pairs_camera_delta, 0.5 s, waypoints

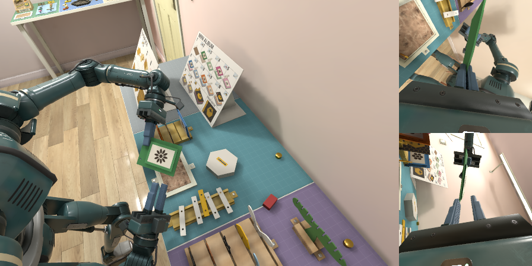R -117 159 627, 23 -96 18, -57 -28 -77, 26. L -164 30 680, -13 97 -18, -26 -21 -94, 2. Base. Camera 711, -7 -66 -75

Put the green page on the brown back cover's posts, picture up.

R: position x=+1 y=-1 z=+13 rotation rx=+8.8 ry=-19.9 rz=+6.1 | L: position x=+0 y=+0 z=+0 grip=-2 | base forward=+0 left=+0 turn_left=+0.0
